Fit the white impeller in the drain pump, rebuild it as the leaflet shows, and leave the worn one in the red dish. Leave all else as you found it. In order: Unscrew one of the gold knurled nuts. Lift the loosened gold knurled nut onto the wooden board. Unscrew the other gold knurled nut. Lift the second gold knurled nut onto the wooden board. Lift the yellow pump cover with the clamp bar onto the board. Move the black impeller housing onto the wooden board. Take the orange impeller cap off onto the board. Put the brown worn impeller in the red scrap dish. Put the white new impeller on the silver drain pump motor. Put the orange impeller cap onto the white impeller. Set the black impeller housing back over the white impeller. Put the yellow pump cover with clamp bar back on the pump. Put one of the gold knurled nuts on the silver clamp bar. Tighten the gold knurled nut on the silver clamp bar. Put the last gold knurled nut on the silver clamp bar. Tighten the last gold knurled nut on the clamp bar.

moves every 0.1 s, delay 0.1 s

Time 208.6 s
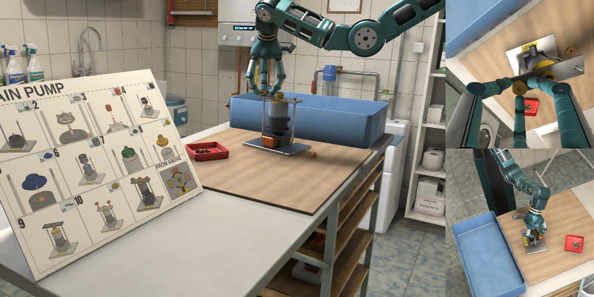C517 R533544563500600500507500400033t500475652i521512652m479512652e592504523

R501501501500443501500t500505500i496498500m504498500
R501501501500448501500t500505500m504498500
R501500501500466501500t500505500i496498500m504497500
R500500500500488500500t500500499i496497500m504497500
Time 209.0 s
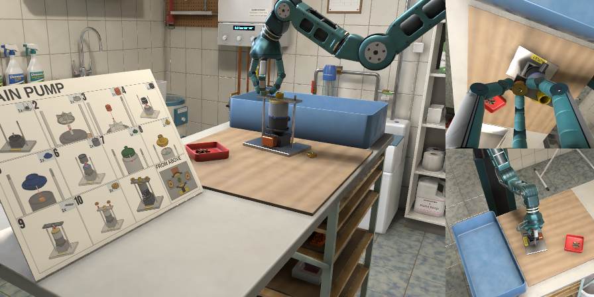C517 R534544563500600500575500434026t500479653i518511653m482511653e601512525

R500500500500515500500t500501500i499500500m501499500
R500500499500538500500t500505498i495497497m506496497
R500500500500551500500t500510496i490494494m511494494
R500500500500556499500t500510496
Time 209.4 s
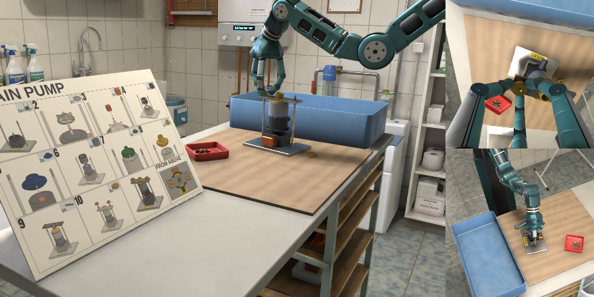C517 R534544563500600500552500415023t500480653i517510652m483510653e600512524

R500500500500559499500t500511496i489494495m511493494
R500500500500559500500t500511495i488493494m513492493
R500499500500557500500t500512495m513492493
R500499500501552499500t500509496i490494495m510494495
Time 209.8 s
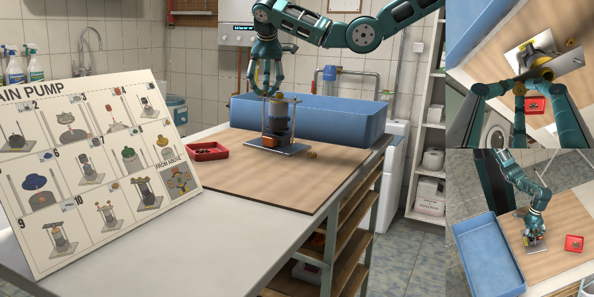C517 R534544563499600499471499404022t500481652i517510652m483510652e591502524

R500499500501534499500t500503499i497498499m504498499
R500499500500512500500t500499500i501500500m499500500
R500499500499485500500t500499500i501501500m499501500
R500500500499462500500t500498500i501501500m498501500
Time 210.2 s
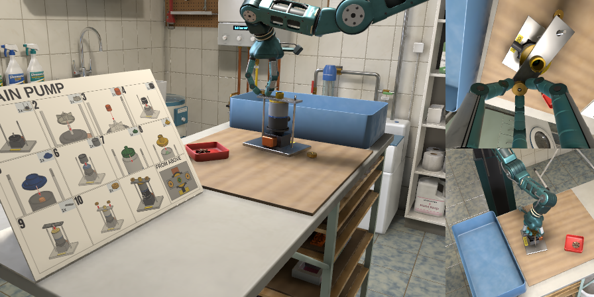C517 R533544563500600500438500421025t500479653i518510653m482510653e584491526

R500500500500448500500t500498500i502501500m498501500
R500501500500443501500t500496500i503502500m497502500
R501500500500442501500
R501500501500442500500t500504500i497498500m503498500
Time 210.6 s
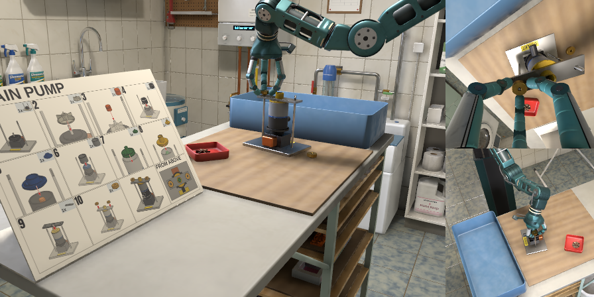C517 R533544563500600499508499400031t500476653i520512652m479512653e592504523

R501500501501443500500m505497500
R501500501501448501500t500506500i495497500
R501500501500466501500t500501500i499500500m505497500
R500500500500488500500t500504498i496497498m505497498
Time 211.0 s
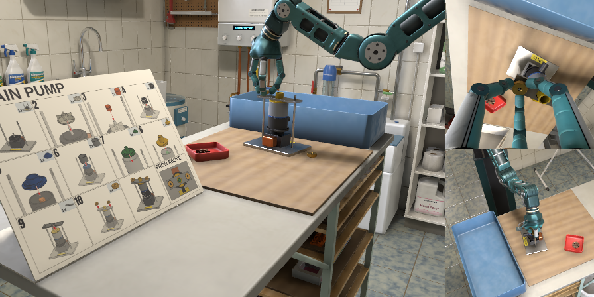C517 R534544563500600500575500434025t500479653i518510653m482511653e601512525

R500501500499515500500t500508496i491495495m510494494
R500501500499538500500t500511495i488493493m513492492
R500500500500551500500t500508496i490494495m510494494
R500500500501557499500t500508496m511494494
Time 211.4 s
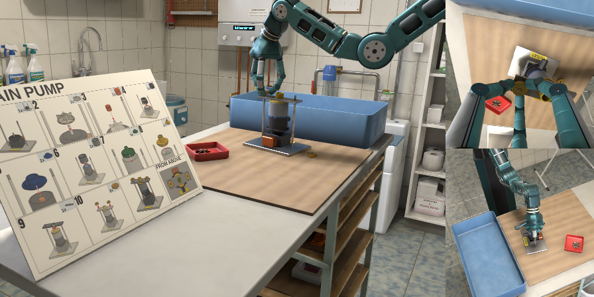C517 R534544563500600499552499415022t500481652i517510652m483510652e600512525

R500499500500559499500t500509496i489494495m512493494
R500499500500559500500t500510496i488493494m514492493
R500499500501557500500t500511496i487493494
R500499500501552499500t500508497i490494496m511494495
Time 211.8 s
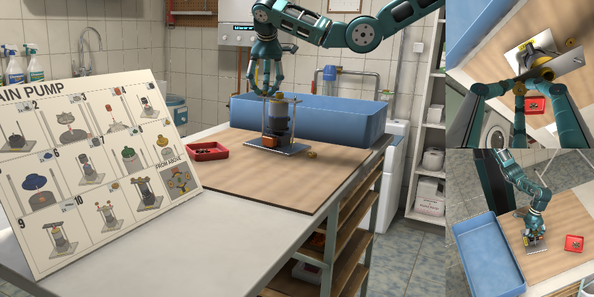C517 R534544563499600499471499404022t500481652i517510652m483510652e591502524

R500499500501534499500t500503499i497498499m504498499
R500499500500512500500t500499500i501500500m499500500
R500499500500485501500t500498500m499501500
R500500500499462500500t500498499i501501499m498501499
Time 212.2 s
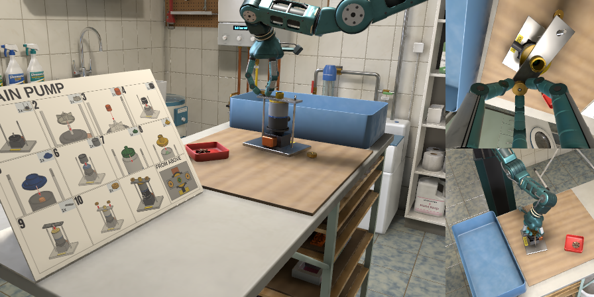C517 R533544563500600500438500421025t500479653i518511653m482510653e584490526

R500500499500448500500t500498499i502501499
R500500500500443500500t500497500i503502500m497501500
R501501500500442500500i502501500
R501501501500442500500t500502501i499499501m502499501
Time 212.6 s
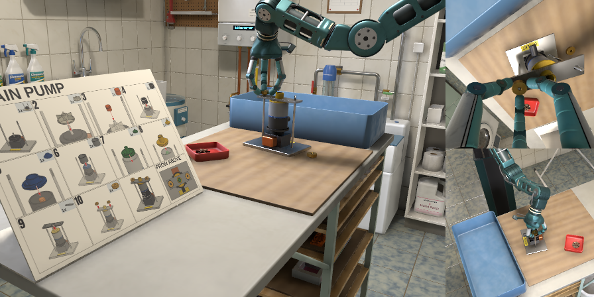C517 R533544563500600499508499400030t500476652i521512652m480512652e592504523

R501500501500444501500t500504500i497498500m504498500
R501500501500448501500t500505500i496498500m505497500
R501500501500466501500t500505500i496497500m505497500
R501500501500487500500t500502499i498499499m503498499
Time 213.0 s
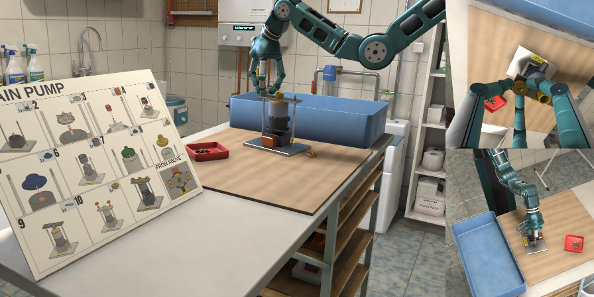C517 R533544563500600500575500434025t500479653i519511653m482510653e601512525

R501500500500515500500t500505497i493496496m509495495
R501501500500538500500t500509495i488493493m514492492
R500500500500552500500t500511495i488493494m515491492
R500500500500557500500m514492492
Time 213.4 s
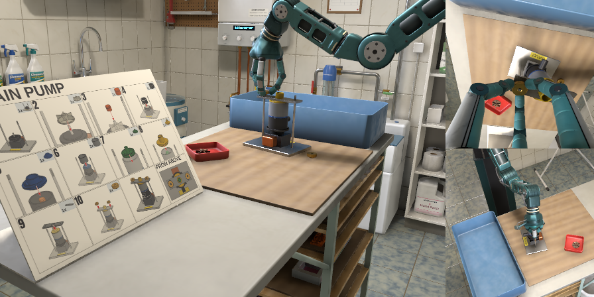C517 R534544563500600499552500415022t500480652i517510651m483510652e600512524

R500499500500558499500
R500499500500558499500
R500499500500557500500
R500499500501552500500t500507497i491495496m510494495
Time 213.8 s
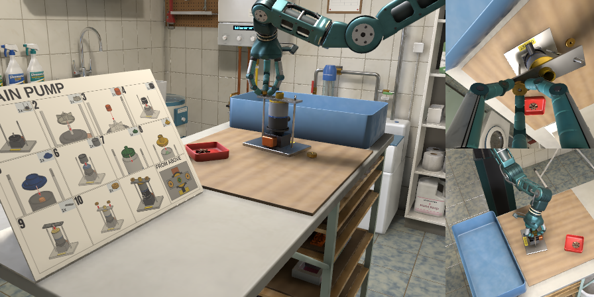C517 R534544563500600499472499404022t500481652i517510652m483510652e591502524

R500499500501535499500t500502499i497498499m504498499
R500499500500516499500t500499500i501500500m499500500
R500499500500504500500t500499500m499501500
Rt500498500i501501500m499501500
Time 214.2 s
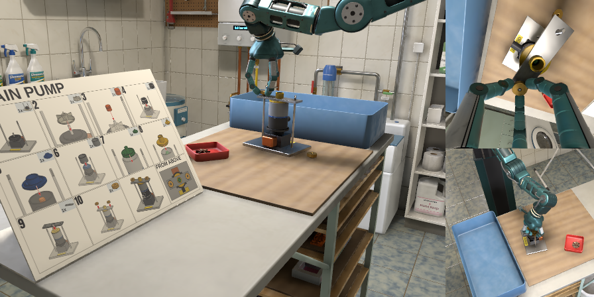C517 R534544563500600500435500424025t500479652i518510652m482510653e584489526

Rt500498500i502501500m498501500
Rt500497500
Rt500499500
R500500500500497500500t500499500i501501500m498501500
R500500500500480500500t500499500
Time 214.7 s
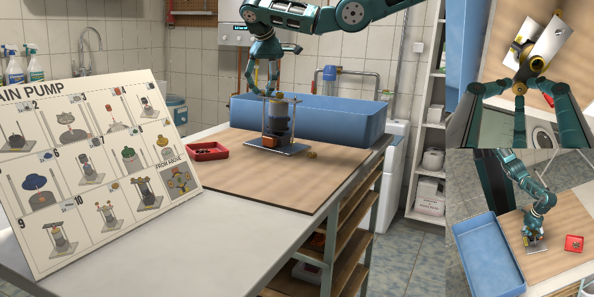C517 R534544563500600500435500424030t500476652i520512652m480512653e584490526

R500501500499461500500i501501500
R501501499499449500500
R501500500500444501500
R501500501501442501500
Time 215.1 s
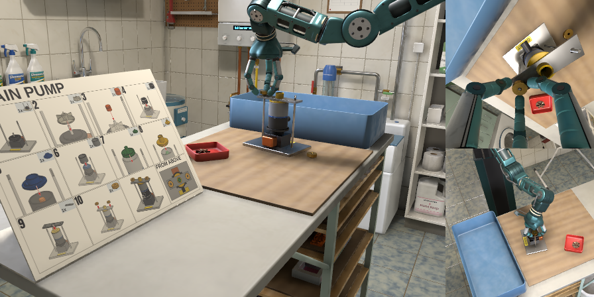C517 R533544563500600499476499403033t500475652i521512652m478512653e590500524

R501500501501442500500t500502500i498499500m503498499
R501500501500443500500t500504500i496498500m505497499
R501500501500448500500t500504500m505497500
R500500501500466501500t500504500i496498500m504498500
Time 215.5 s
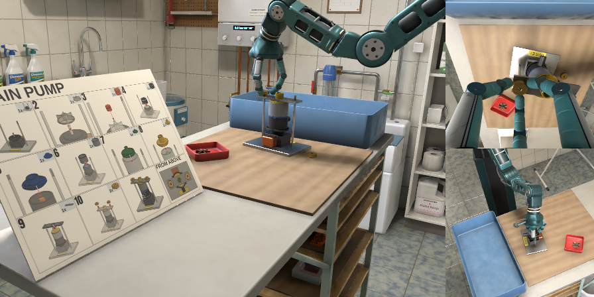C517 R533544563501600500556499417029t500477652i520511652m481511652e599511524

Rt500502500i501500500m499500500
R501500500499515500500t500503499i495497498m505497497
R501500500499538499500t500506497i491495495m510494495
R500500499500552499500t500507496i490494495m512493494
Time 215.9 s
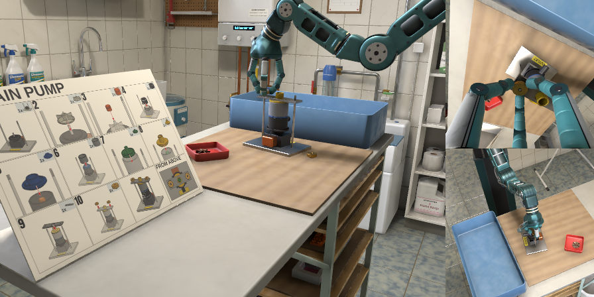C517 R534544563500600500573500432025t500479653i518510652m481511653e601513525

R500500499501557500500t500508496i490494495m512493494
R500500500501558500500t500509496i489494495m512493494
R500499500500559500500t500510496i488493494m513493494
R500499500500558499500
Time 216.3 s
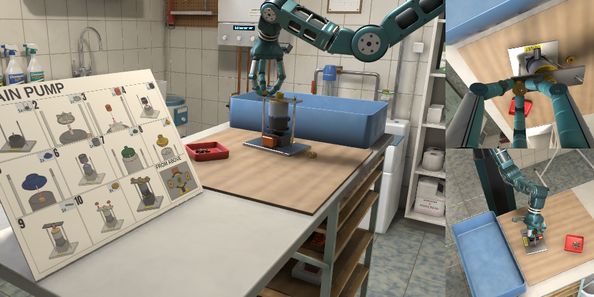C517 R534544563499600499503499400023t500480652i517510651m483510652e594506523

R500499500500552499500t500507497i491495496m510494495
R500499500501534499500t500502499i497498499m503498499
R500499500500512500500t500499500i501500500m499500500
R500499500500484500500t500498500m499501500
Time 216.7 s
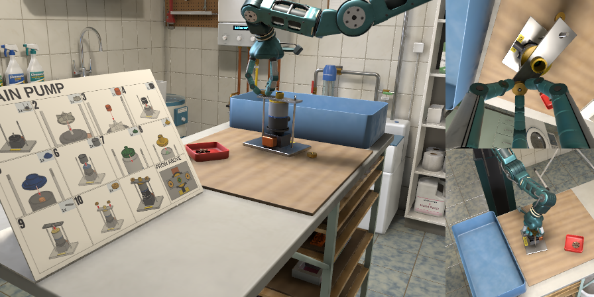C517 R534544563500600500438500422023t500480652i517510652m483510652e584491526

R500500500500462500500t500498500i501501500m498501500
R500500500500449500500t500498500i502501500
R501500500500444500500
R501501501500442500500
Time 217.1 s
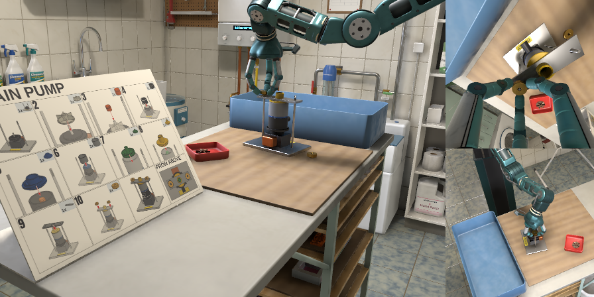C517 R533544563500600499476500403028t500477652i519511652m481511652e590500524

R501501501500441501500t500502500i498499500m502499500
R501500501500443501500t500504500i496498500m504498500
R501500500500448501500
R500500501500466500500t500501500i496498500m502499500
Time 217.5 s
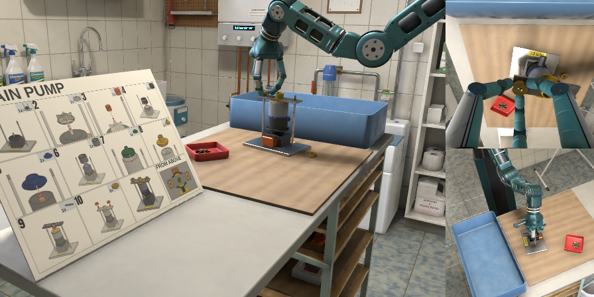C517 R534544563500600500556500417026t500478652i519511652m482510652e599511524

R500500500500488500500t500502499i497498498m504498498
R500500500500515500500t500506497i492495496m510494495
R500501500500538500500t500510496i487493493m515492492
R500500500500551500500t500510496
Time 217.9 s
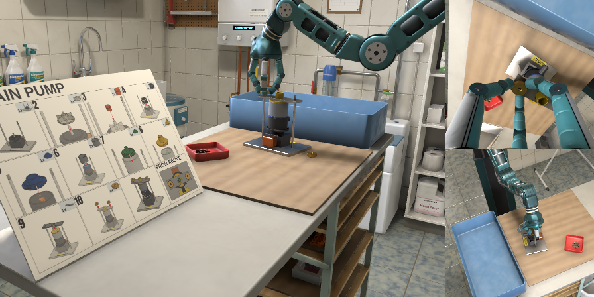C517 R534544563500600500573500431024t500479652i517510652m483510652e601513525

R500500500500557500500
R500500500500559500500
R500499500500559500500
R500499500500557499500
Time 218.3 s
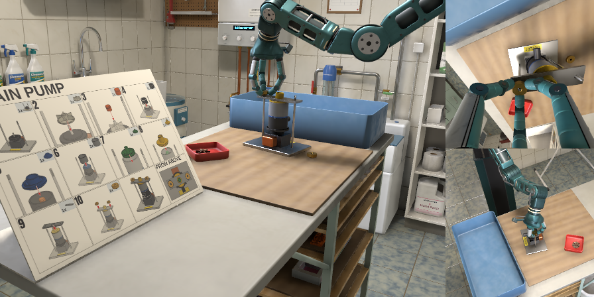C517 R534544563500600499503499400022t500480652i517510652m483510652e594506523

R500499500500551499500t500507497i491495496m510494495
R500499500501534499500t500502499i497498499m503498499
R500499500501513500500t500499500i501500500m499500500
R500499500500485500500t500499500m499501500
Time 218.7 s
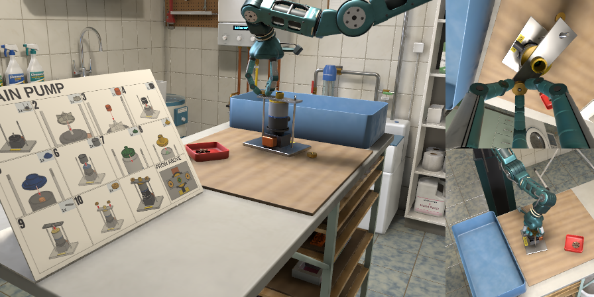C517 R534544563500600500438500422023t500480652i517510652m483510652e585491526

R500500500499462500500t500498500i501501500m498501500
R500500500499448500500t500498500i502501500
R501501500500443501500t500498500m498501500
R501501501500441501500
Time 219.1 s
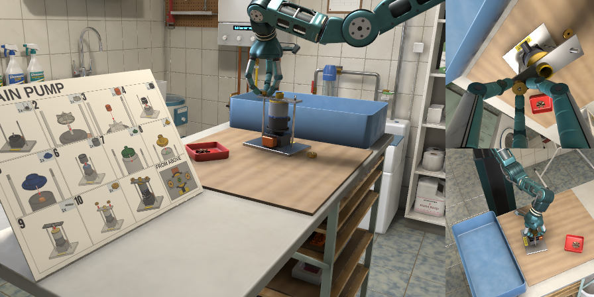C517 R533544563500600499476499403028t500477652i519511652m481511652e590500524

R501500501500442500500t500502500i498499500m503498500
R501499501501443500500t500504500i496498500
R501500500501448501500m504497500
R501500501500466501500t500499501i499500500m501499500
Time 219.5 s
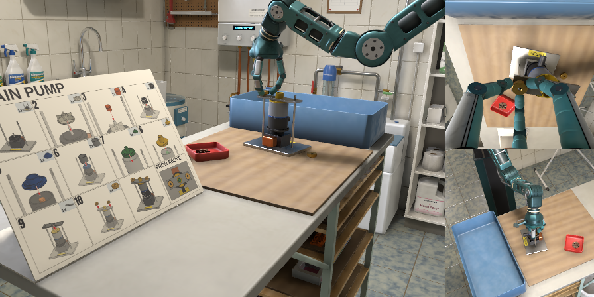C517 R533544563501600500557499418026t500478652i519511653m482510653e599511524

R500500501500488500500t500503498i495497497m506497497
R500501500500515500500t500507497i490494495m511494494
R500501500500538500500t500505498i493496497m508495496
R500500500499552500500t500505498i492496496m509495496
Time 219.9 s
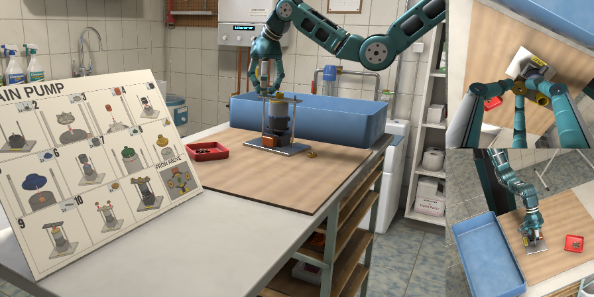C517 R534544563500600500573500431023t500480652i517510652m483510652e601513525

R500500500500557500500t500506497i491495495m510494495
R500500500500558499500t500507497i490494495m511493494
R500499500500558499500t500508497i489494495m513493494
R500499500501557500500i488493494m513492493
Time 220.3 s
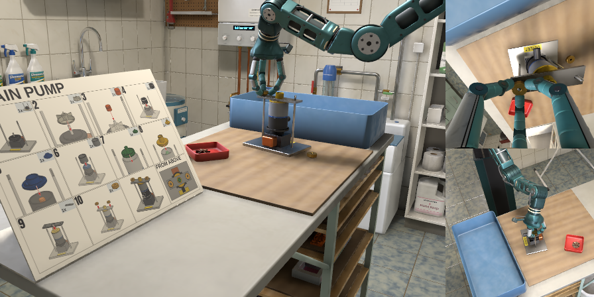C517 R534544563500600499503499400022t500480651i516509651m483510652e593505523

R500499500501552500500t500506498i491495496m510494495
R500499500501535500500t500502499i497498499m503498499
R500499501500516500500t500499500i501500500m499500500
Rt500498500m499501500
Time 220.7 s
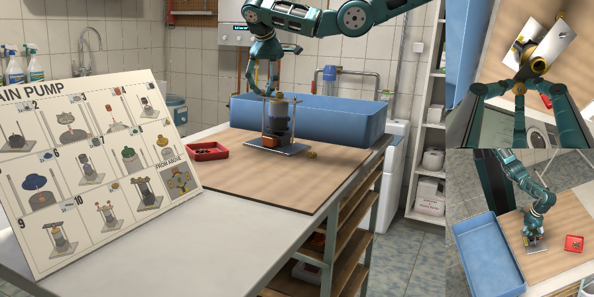C517 R534544563500600500438500422023t500480652i517510652m483510652e585491526

Rt500498500i501501500m498501500
Rt500498500i501501500
R500500500t500499500
Ri501500499
R500500500500497500500
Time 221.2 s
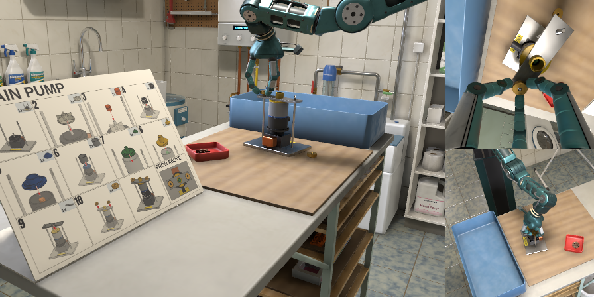C517 R534544563499600500435500424028t500477652i519511652m481511653e584490527

R500500500500480500500t500499500i501501500m498501500
R500500499500461500500i502501501
R501501499500449500500m498501500
R501500500500444500500
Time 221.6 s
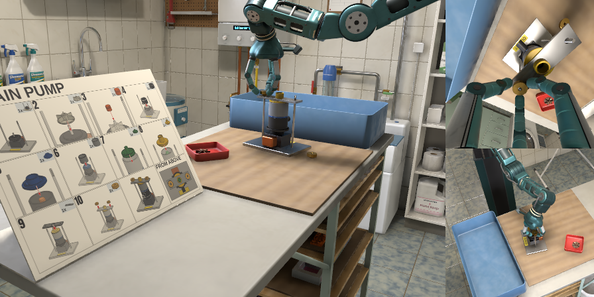C517 R533544563500600500458500409030t500476652i520512652m479512653e588497525

R501500501500442500500t500499501
R501500501500441500500t500501501i498499500m503498500
R501500501500443500500t500504500i496498500m505497500
R500500501500448501500t500505500
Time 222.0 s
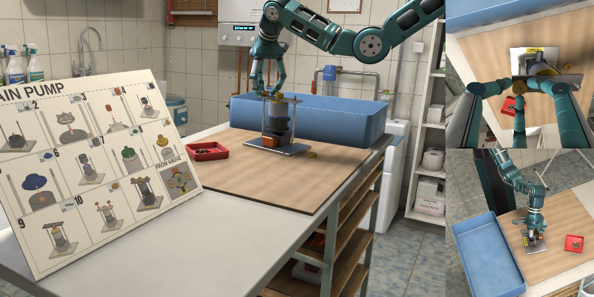C517 R534544563500600499539499408032t500476653i521512652m479512653e597509524

R500500501500466501500t500505500i496498500m505497500
Rt500505500i499500500m501500500
R501501500500515500500t500503499i495497498m506496497
R501501499500538500500t500506497i490494495m512493494
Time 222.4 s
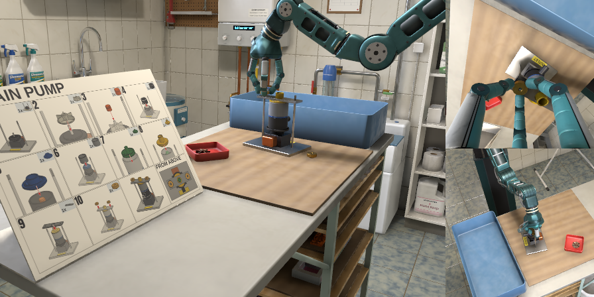C517 R533544563500600500578500438024t500480653i518511653m482510654e602513526

R501501499500552499500t500509495i487493493m515492492
R500500500500557499500t500510495i487493493m515492492
R500500500500559499500
R500500500501558500500
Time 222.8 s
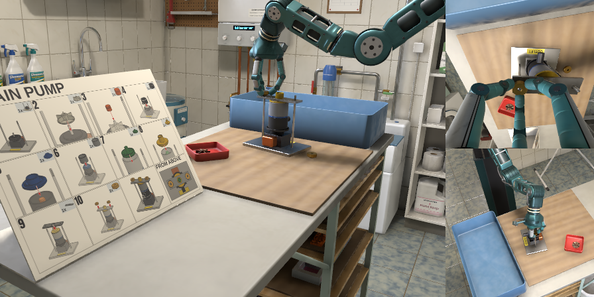C517 R534544563500600499524499403022t500481652i517510652m483510652e596508523

R500500500501557500500
R500499500500552500500t500507497i491495496m511494495
R500499500500535499500t500502499i497498499m504498499
R500499500500513499500t500499500i501500500m499500500
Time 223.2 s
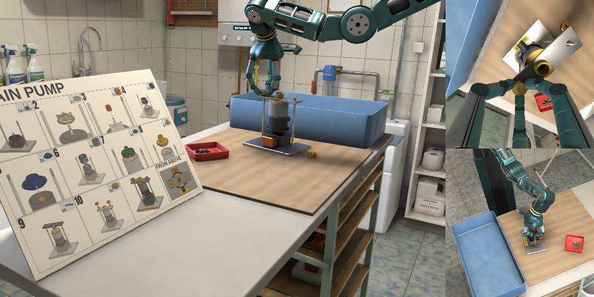C517 R534544563499600500446500416022t500481652i517510652m483510652e586494526

R500499500500485500500t500499500
R500500500500462501500t500498500i501501500m499501500
R500500499500448500500t500498500i501501500m498501500
R501500500500443500500t500497500i503502500m497502500
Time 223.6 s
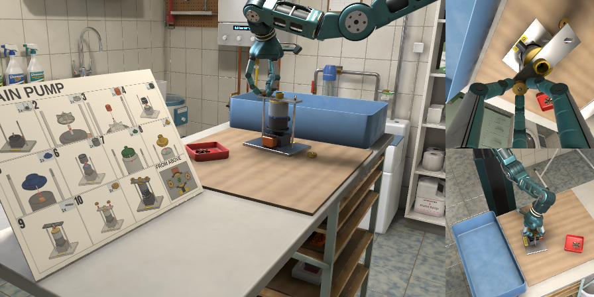C517 R533544563500600500458500409026t500478652i519511652m482511653e587497525

R501500501500441500500i502501499
R501501501500441500500t500503500i497498500m504498500
R501500501500443501500t500505500
R501500501500448501500t500505500m505497500
